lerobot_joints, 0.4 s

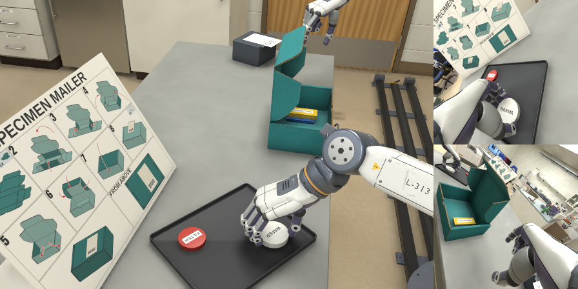R joints 70 62 -61 92 97 -54 -20, 621 -289 935, 15 14 -98, 72 67 21, 45, tips 15 6 124, 15 88 125, 7 43 74, -10 40 66, -21 39 59. L joints 64 61 -72 96 48 -62 53, 619 359 803, 0 0 -100, -98 -19 0, 50, tips 16 -14 125, 21 -79 126, 3 -80 126, -13 -73 121, -28 -75 109. Torso joints 596. Base. Camera 568 912 1374, 23 -79 -57, -96 -28 0
{"right_j1.pos": 69.9, "right_j2.pos": 62.5, "right_j3.pos": -61.2, "right_j4.pos": 91.8, "right_j5.pos": 96.7, "right_j6.pos": -54.3, "right_j7.pos": -20.4, "right_grip.pos": 47, "right_thumb_x.pos": 15.0, "right_thumb_y.pos": 5.5, "right_thumb_z.pos": 124.4, "right_index_x.pos": 15.1, "right_index_y.pos": 88.5, "right_index_z.pos": 125.4, "right_middle_x.pos": 6.6, "right_middle_y.pos": 43.3, "right_middle_z.pos": 73.9, "right_ring_x.pos": -9.7, "right_ring_y.pos": 40.2, "right_ring_z.pos": 66.0, "right_little_x.pos": -21.4, "right_little_y.pos": 39.1, "right_little_z.pos": 59.5, "left_j1.pos": 64.0, "left_j2.pos": 60.8, "left_j3.pos": -71.8, "left_j4.pos": 95.9, "left_j5.pos": 48.4, "left_j6.pos": -61.8, "left_j7.pos": 52.9, "left_grip.pos": 53, "left_thumb_x.pos": 15.6, "left_thumb_y.pos": -14.3, "left_thumb_z.pos": 124.6, "left_index_x.pos": 21.0, "left_index_y.pos": -79.4, "left_index_z.pos": 125.7, "left_middle_x.pos": 3.5, "left_middle_y.pos": -80.1, "left_middle_z.pos": 125.6, "left_ring_x.pos": -12.7, "left_ring_y.pos": -73.2, "left_ring_z.pos": 121.4, "left_little_x.pos": -27.9, "left_little_y.pos": -75.2, "left_little_z.pos": 109.3, "t1.pos": 596.3, "forward.pos": 0.0, "left.pos": 0.0, "turn_left.pos": 0.0}

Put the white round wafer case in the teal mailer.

{"right_j1.pos": 69.9, "right_j2.pos": 62.5, "right_j3.pos": -61.2, "right_j4.pos": 91.8, "right_j5.pos": 96.6, "right_j6.pos": -54.3, "right_j7.pos": -20.3, "right_grip.pos": 47, "right_thumb_x.pos": 15.0, "right_thumb_y.pos": 5.2, "right_thumb_z.pos": 124.4, "right_index_x.pos": 15.1, "right_index_y.pos": 88.7, "right_index_z.pos": 125.4, "right_middle_x.pos": 6.5, "right_middle_y.pos": 43.3, "right_middle_z.pos": 74.0, "right_ring_x.pos": -9.7, "right_ring_y.pos": 40.1, "right_ring_z.pos": 66.0, "right_little_x.pos": -21.2, "right_little_y.pos": 39.1, "right_little_z.pos": 59.6, "left_j1.pos": 66.8, "left_j2.pos": 58.7, "left_j3.pos": -69.9, "left_j4.pos": 106.2, "left_j5.pos": 47.6, "left_j6.pos": -72.4, "left_j7.pos": 58.7, "left_grip.pos": 37, "left_thumb_x.pos": 16.5, "left_thumb_y.pos": -33.6, "left_thumb_z.pos": 121.7, "left_index_x.pos": 20.4, "left_index_y.pos": -67.1, "left_index_z.pos": 124.3, "left_middle_x.pos": 3.9, "left_middle_y.pos": -71.9, "left_middle_z.pos": 124.1, "left_ring_x.pos": -12.7, "left_ring_y.pos": -73.1, "left_ring_z.pos": 121.5, "left_little_x.pos": -27.7, "left_little_y.pos": -75.1, "left_little_z.pos": 109.3, "t1.pos": 596.4, "forward.pos": 0.0, "left.pos": -0.2, "turn_left.pos": 0.0}
